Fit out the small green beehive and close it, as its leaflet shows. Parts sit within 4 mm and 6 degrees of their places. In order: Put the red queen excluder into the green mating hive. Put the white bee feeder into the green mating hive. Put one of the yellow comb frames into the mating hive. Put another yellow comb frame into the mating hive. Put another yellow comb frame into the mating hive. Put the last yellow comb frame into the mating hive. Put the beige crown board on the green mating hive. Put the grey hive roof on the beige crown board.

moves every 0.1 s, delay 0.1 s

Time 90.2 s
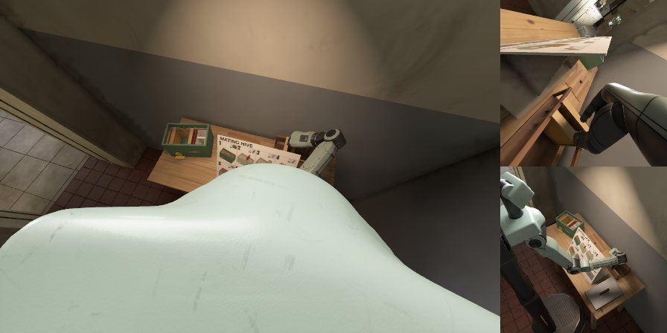C566 R563703372511592538404500528012t519534649i521579651m508552589r487549579e532653281

hold
hold
R500505502
R501511504
R501513504
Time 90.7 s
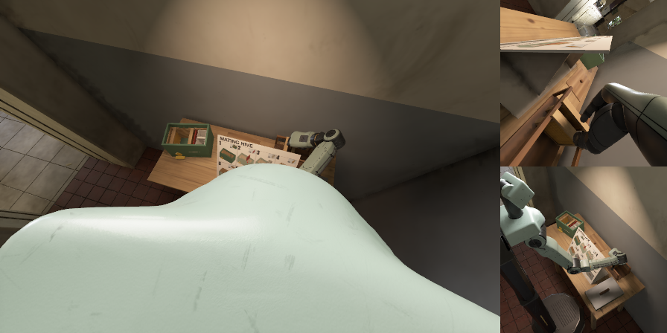C566 R563706372511592537404500528012t519534649i521579651m508552589r487549579e532653282

R501512504500501500500
R501511504
R501509503
R500507501
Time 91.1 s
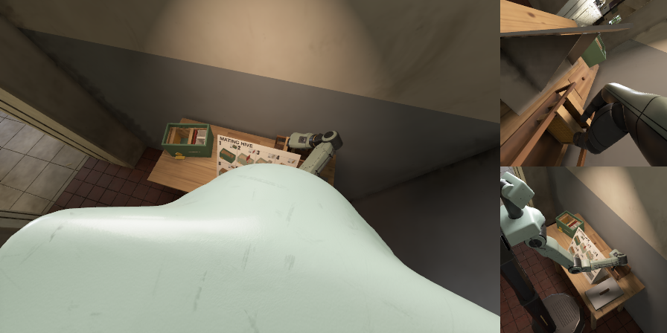C566 R564710374511592537404500528012t519534649i521579651m508552589r487549579e533652283

R500506501t500502500i500497500
R500506500t500505500i501493500
R500505500t500505500
Rt500505500i501493500
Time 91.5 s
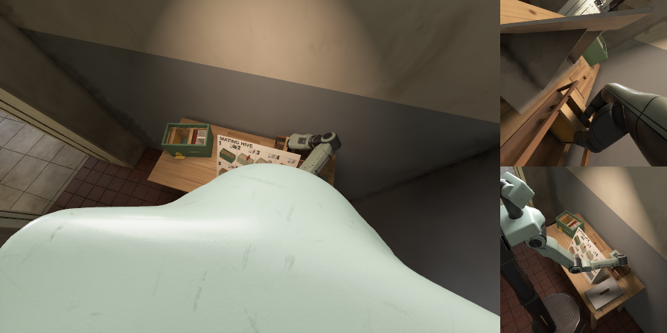C566 R564713374511592537404500528006t519537649i521574651m508552589r487549579e533652283

Rt500502499i500496499
Rt501506498i501493497m500500499r500500499
R500501500t501510497i501490496m500500496r500500496
Rt501511497i501490497
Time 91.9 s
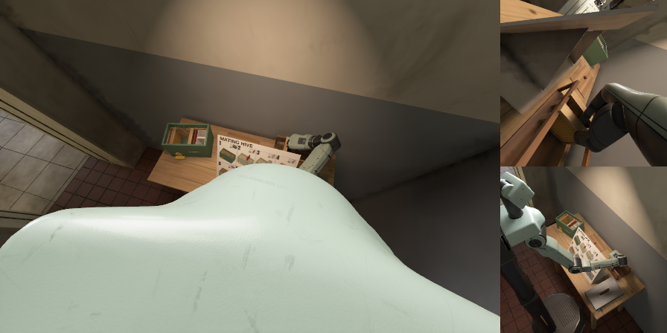C566 R564713374511592537404500528005t519538649i521572650m508553588r487549578e533652283

Rm500500496r500500496
Rm500500496r500500497
Rm500500496r500500497
R500499500m500500496r500501497
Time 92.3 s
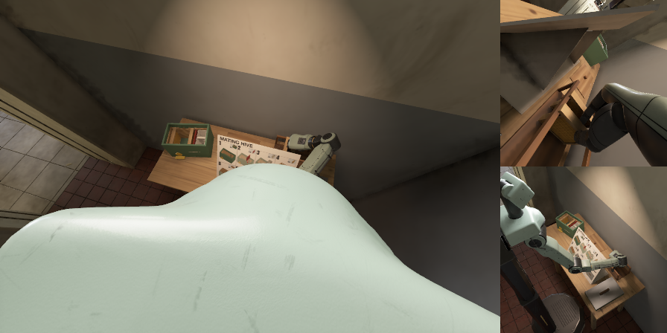C566 R564713374511592537404500528005t519538649i521572650m508553583r487549573e533652283

R500493500
R500485500t501509498i501491497m500500496r500501497
R500474500t501508498r500501497
R499466500i501492498m500500497
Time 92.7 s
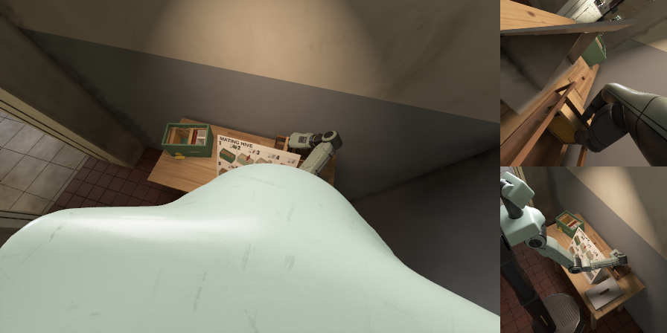C566 R564707374511592537404500529005t519538649i521572650m508553578r487550569e533652283

R500459500m500501498r500501498
R499456500m500501498r500501499
R496459501
R491465503
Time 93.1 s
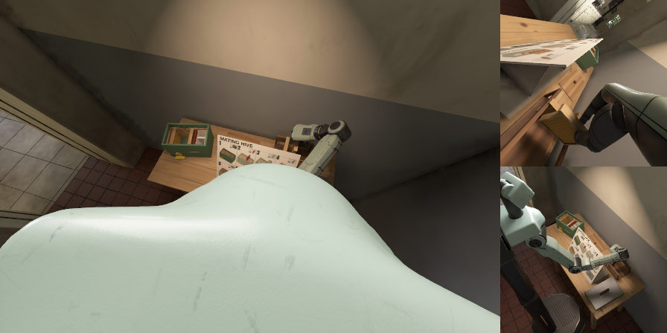C566 R563688374512592538404500529006t519538649i521572651m508554576r487551568e533652284

R479471505500499500500
R467478507500498500500
R457484510
R451489512499498501500
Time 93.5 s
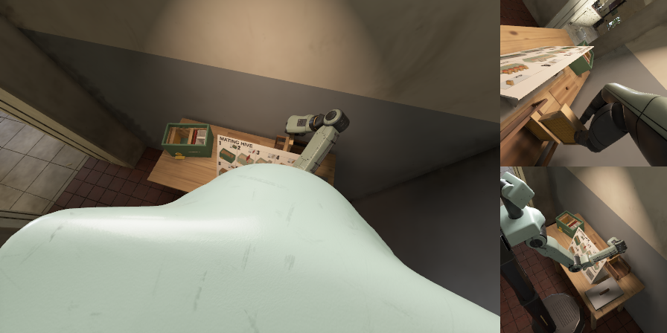C566 R550678377511592538404501527006t519538649i521572651m508554576r487551568e529652285

R448494513
R448496514500498501500
R448498514501498500500
R448499514501498500500
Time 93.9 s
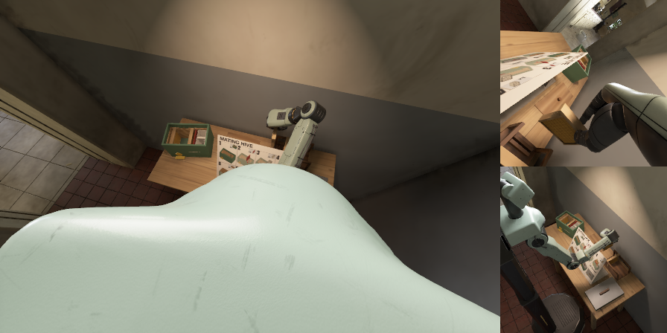C566 R527676383510592537403501525006t519538649i521572651m508554576r487551568e520654286

R448500514501498501500
R449500515501498501500
R449500516500498501500
R449499517500497501500
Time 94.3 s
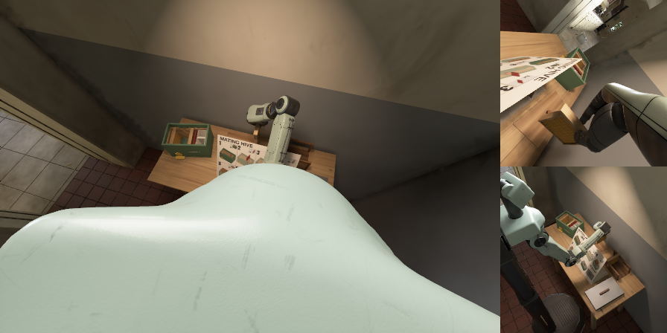C566 R504676390509592537402501522006t519538649i521572651m508554576r487551568e512654289

R449498517501497501500
R449497517501497501500
R449496516501497500500
R449494515501497500500
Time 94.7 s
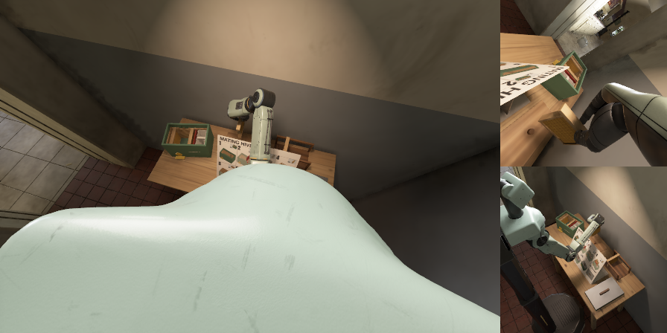C566 R481675397507592538402501518006t519538649i521572651m508554576r487551568e504651295

R449491513501497501500
R449489511501496501500
R449488508501496501500
R449487504500497501500
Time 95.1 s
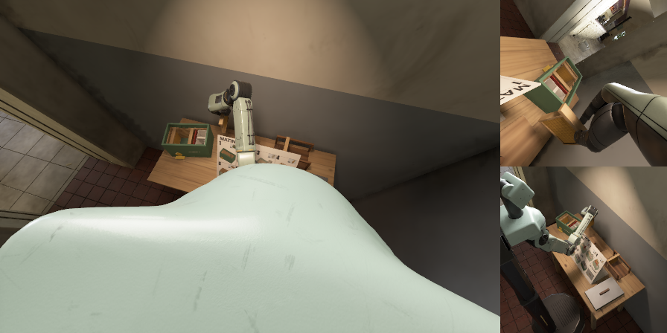C566 R458671402505592539401500513006t519538649i521572651m508554576r487551568e496647302

R448487501500497501500
R448487498501497501500
R448489495501497500500
R448490493500497500500
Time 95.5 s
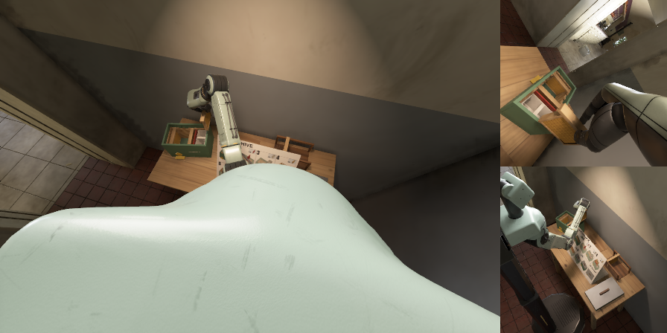C566 R434665402504592539400500508006t519538649i521572651m508554576r487551568e486643305

R448493491500498501500
R448496490501498501500
R448501488
R449505488500498501500
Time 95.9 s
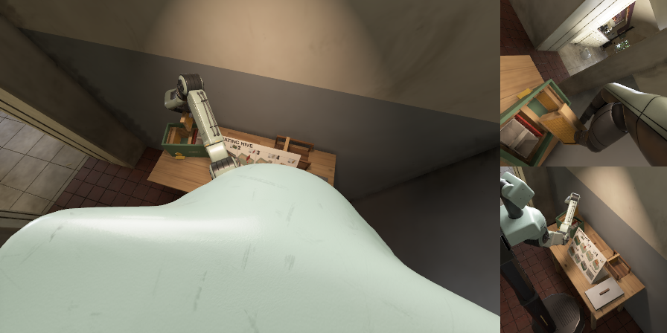C566 R411664397502592539400500506006t519538649i521572651m508554576r487551568e475640306

R453511488
R459517490
R472521493501499501500
R485522496
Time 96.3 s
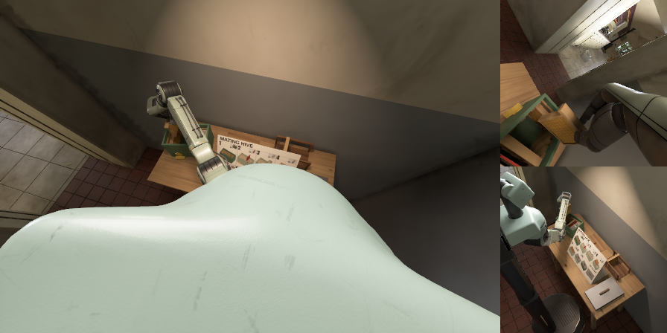C566 R393671393502592539400500504006t519538649i521572651m508554576r487551568e467638304

R496519498
R500513499
R501508500
R501505500
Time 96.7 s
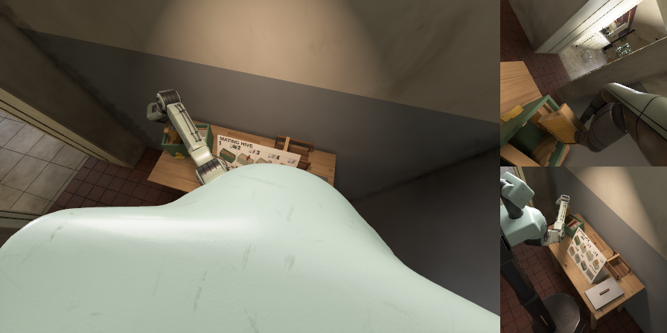C566 R391677393501592539400499503006t519538649i521572651m508554576r487551568e467639303

hold
R500501500
hold
hold
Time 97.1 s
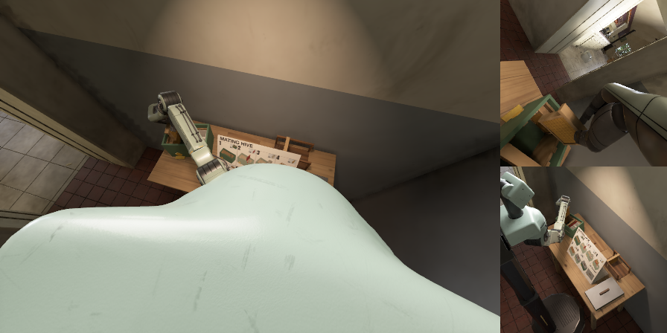C566 R392678393501592539400499503006t519538649i521572651m508554576r487551568e467639303

hold
R501503500499500501500
R502508501499501502500
R502514501
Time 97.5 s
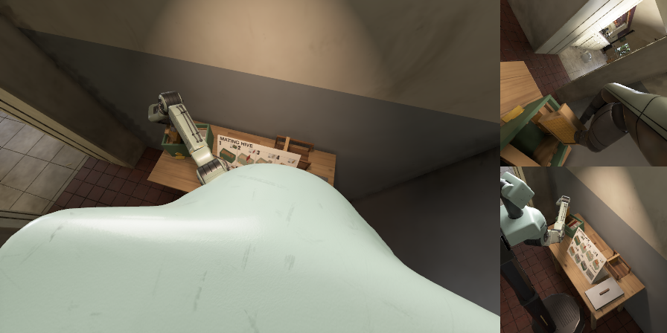C566 R392680393500592539400498504006t519538649i521572651m508554576r487551568e468640303

R501517500
R500518499
R499519499
R500520499499500501500
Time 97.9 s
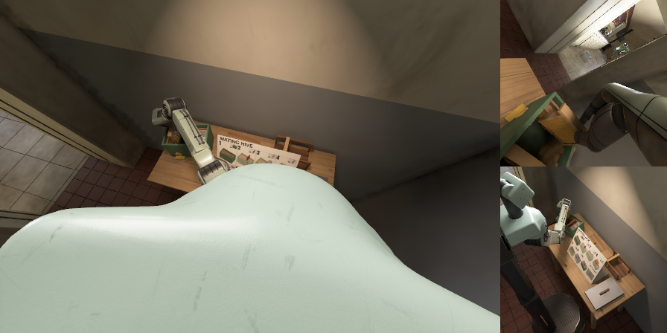C566 R392688393500592538400498504006t519538649i521572651m508554576r487551568e469641302

R501521500499500502500
R501522500500500502500
R501521500500500502500
R501516500499500502500
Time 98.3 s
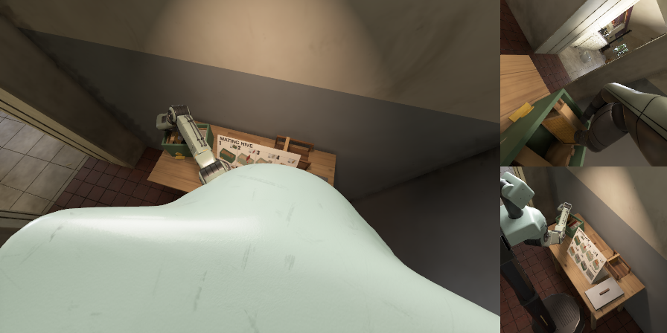C566 R392698393497593537400495504006t519538649i521572651m508554576r487551568e469641302

R500511500499500502500
R501507500499500502500
R501505500t502508498
R501504500500500501500
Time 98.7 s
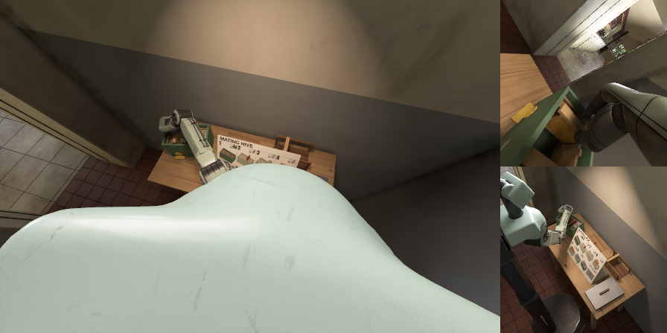C566 R392702393495593536400493505006t519538649i521572651m508554576r487551568e470641302

R500501501
R500500501500500501500
R500500501
R501503500502500501500
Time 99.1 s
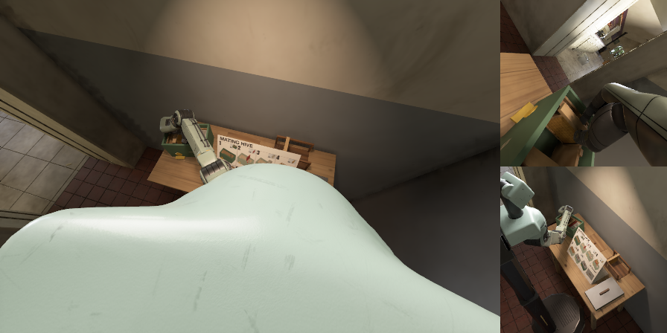C566 R392702393494593536400491505006t520538649i521572651m508554576r487551568e470641303

R501505499503500502500
R500511498502500505500
R500516499501500507500
R501515499
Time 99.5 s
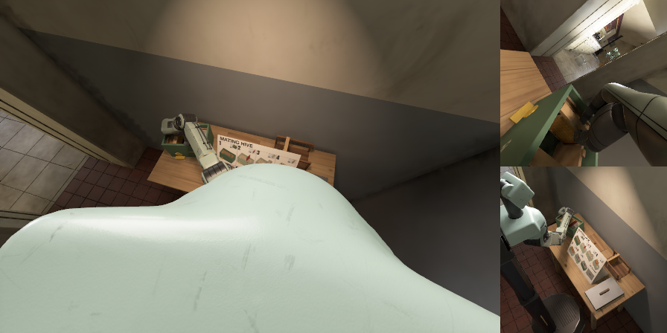C566 R392707393488591539401485504006t520538649i521572651m508554576r487551568e472643301

R500509500
R501504500500500501500
R502501499
R503500500
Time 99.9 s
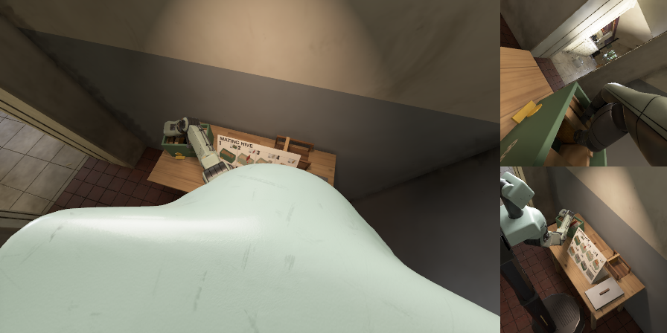C566 R392709393486591539402483504006t520538649i521572651m508554576r487551568e472643301

R503500500500500499500
R501501500500500497500
R499501500500500494500
R499501500500500493500
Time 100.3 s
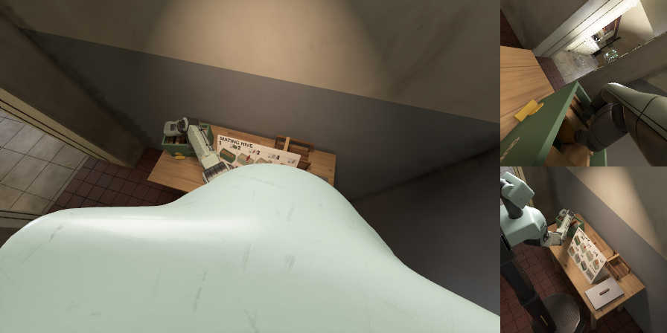C566 R393710393490592539401488504006t520538648i521573651m508554576r487551568e471642301

R499501500500500494500
R499501500500500496500
hold
hold
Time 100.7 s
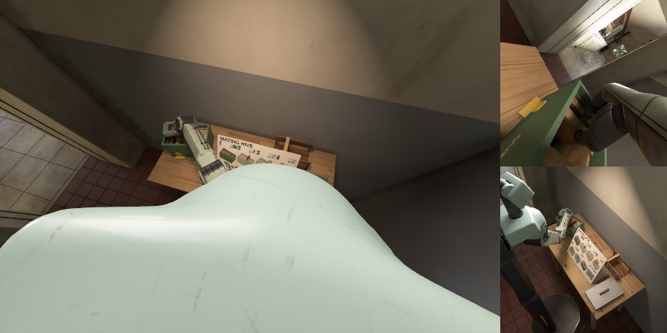C566 R392710393496592539400494504006t520538648i521573651m508554576r487551568e469641302

Rt501505499i501494498
R502500500t500502500i500498500
Rt500499500i500501500
hold
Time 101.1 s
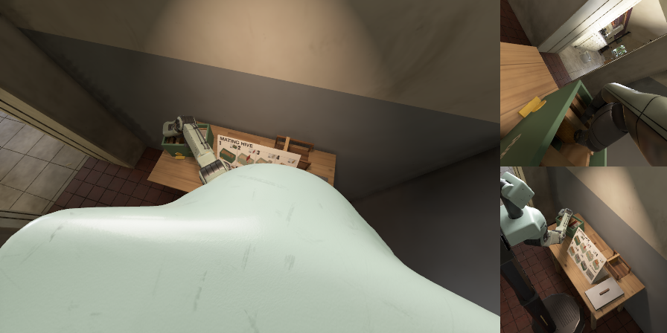C566 R393710393496592539400494504007t519538649i521575651m508554576r487551568e470641302

Rt500498500
R501499500i500500499
R500498500t500497500i499502500
R500497500t500496500i499503500
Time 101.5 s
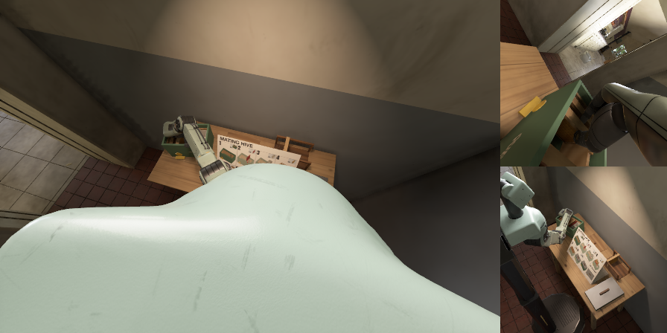C566 R393710393496592539400494504010t519536649i521576651m508554576r487551568e470641302

Rt500498500i499503500
hold
Ri500503500
hold
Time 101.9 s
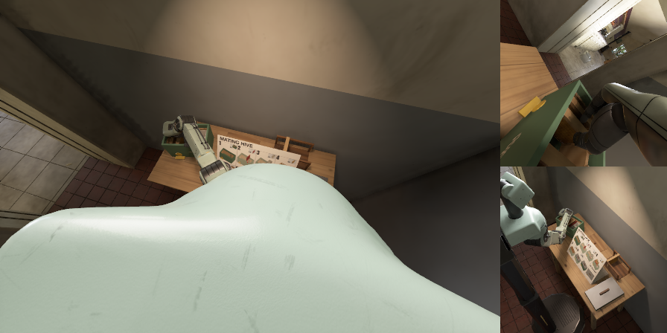C566 R393709393496592539400494504012t519534649i520577650m508554576r487551568e470641302

hold
R500492500
R500484500i499504500m500500502r500499502
R500476499r500498506
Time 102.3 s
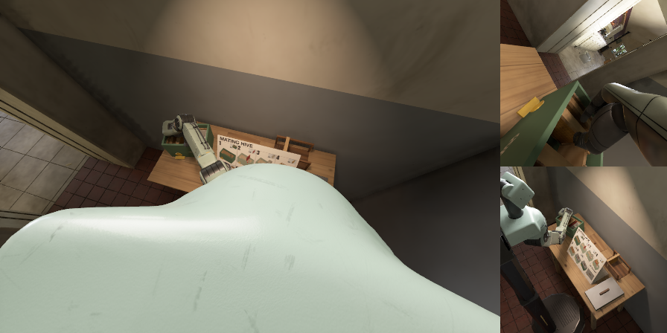C566 R393706393496592539400494504014t519534649i520580651m508554576r487551568e470641301

R503472499499501500500i500500499m500497506r500499506
R511470500498502499500i500498500m500500507r500499507
R522471501497503499500m500500505r500499506
R535475501497503499500m500500503r500499505
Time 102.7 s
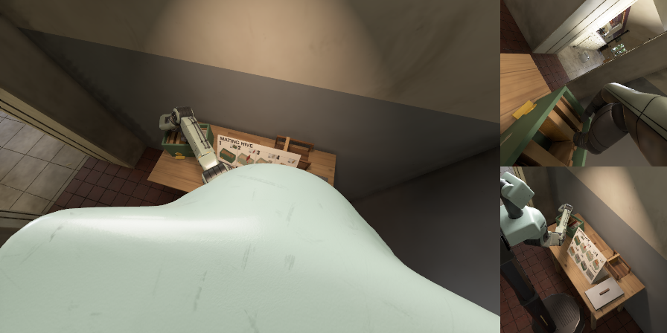C566 R398693393497593537400494507013t519534649i520580650m508553583r487549577e473644300

R545480500496503499500m500500503
R551486500496504499500
R553491500497504499500m500500503
R554495499497503498500m500500503
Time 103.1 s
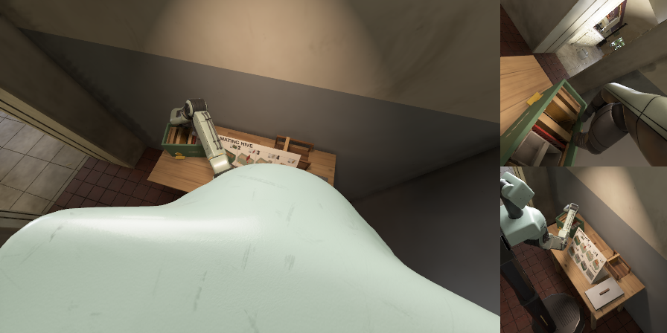C566 R419686393500594533401495512012t519534649i520579650m508553586r487549579e482648297

R554497499497502498500
R554498498497502499500m500500503
R555499498497503499500
R555501497497503499500
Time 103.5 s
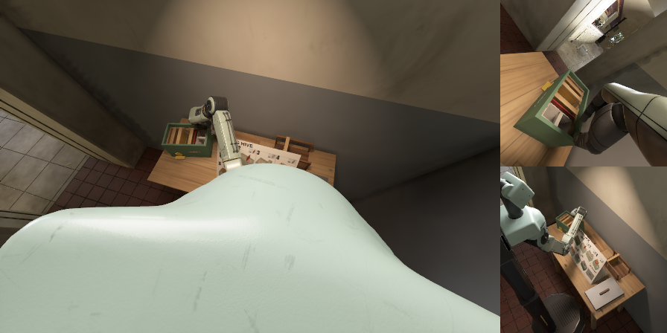C566 R443685391502596530401497516012t519534649i520579650m508552590r487549579e492652293

R554501497497502499500
R554502496497502499500
R555502496498502499500
R555502496498502499500
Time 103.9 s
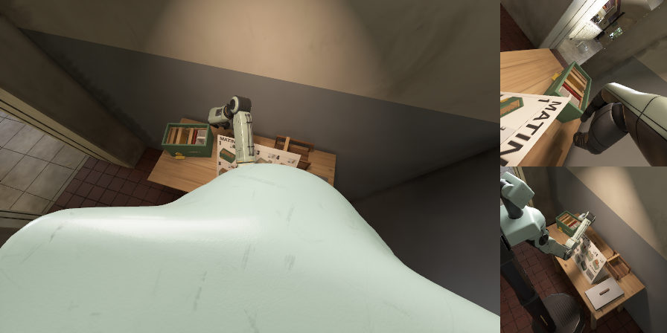C566 R467685390503596527402498519012t519534649i520579650m508552590r487549579e501654291

R555503495497502499500
R554503494497502499500
R554503494498502499500
R554503494498502499500
